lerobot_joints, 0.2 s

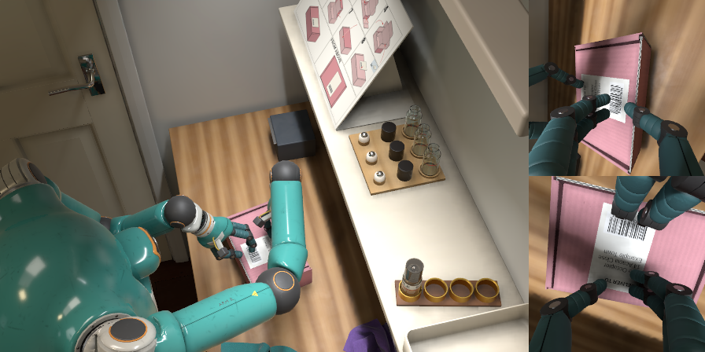R joints 78 21 -61 65 74 -93 -37, 502 -17 86, -10 0 -99, -5 100 0, 30, tips 0 -22 144, 12 26 147, -12 24 144. L joints 28 6 -33 123 6 -103 32, 402 5 102, 49 -24 -84, -83 18 -53, 18, tips 0 19 145, 12 -17 146, -12 -17 147. Torso joints 481. Base. Camera -24 -851 1595, 32 53 -79, 82 -57 -6
{"right_j1.pos": 78.1, "right_j2.pos": 20.7, "right_j3.pos": -61.3, "right_j4.pos": 64.8, "right_j5.pos": 73.8, "right_j6.pos": -93.4, "right_j7.pos": -36.6, "right_grip.pos": 24, "right_thumb_x.pos": 0.0, "right_thumb_y.pos": -22.3, "right_thumb_z.pos": 143.6, "right_index_x.pos": 11.5, "right_index_y.pos": 26.0, "right_index_z.pos": 146.5, "right_middle_x.pos": -11.5, "right_middle_y.pos": 23.6, "right_middle_z.pos": 144.0, "left_j1.pos": 27.6, "left_j2.pos": 5.6, "left_j3.pos": -33.4, "left_j4.pos": 122.9, "left_j5.pos": 5.7, "left_j6.pos": -102.7, "left_j7.pos": 31.7, "left_grip.pos": 15, "left_thumb_x.pos": 0.0, "left_thumb_y.pos": 18.8, "left_thumb_z.pos": 145.0, "left_index_x.pos": 11.5, "left_index_y.pos": -16.8, "left_index_z.pos": 146.5, "left_middle_x.pos": -11.5, "left_middle_y.pos": -16.8, "left_middle_z.pos": 146.7, "t1.pos": 480.6, "forward.pos": 0.0, "left.pos": 0.0, "turn_left.pos": 0.0}

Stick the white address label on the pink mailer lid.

{"right_j1.pos": 77.6, "right_j2.pos": 20.4, "right_j3.pos": -61.9, "right_j4.pos": 63.3, "right_j5.pos": 73.6, "right_j6.pos": -93.1, "right_j7.pos": -37.3, "right_grip.pos": 29, "right_thumb_x.pos": 0.0, "right_thumb_y.pos": -27.4, "right_thumb_z.pos": 145.5, "right_index_x.pos": 11.5, "right_index_y.pos": 25.5, "right_index_z.pos": 146.7, "right_middle_x.pos": -11.5, "right_middle_y.pos": 25.9, "right_middle_z.pos": 146.7, "left_j1.pos": 27.4, "left_j2.pos": 5.6, "left_j3.pos": -33.7, "left_j4.pos": 124.0, "left_j5.pos": 5.3, "left_j6.pos": -103.6, "left_j7.pos": 31.9, "left_grip.pos": 14, "left_thumb_x.pos": 0.0, "left_thumb_y.pos": 18.1, "left_thumb_z.pos": 145.1, "left_index_x.pos": 11.5, "left_index_y.pos": -17.3, "left_index_z.pos": 146.4, "left_middle_x.pos": -11.5, "left_middle_y.pos": -17.1, "left_middle_z.pos": 146.8, "t1.pos": 479.4, "forward.pos": 0.0, "left.pos": 0.1, "turn_left.pos": 0.0}
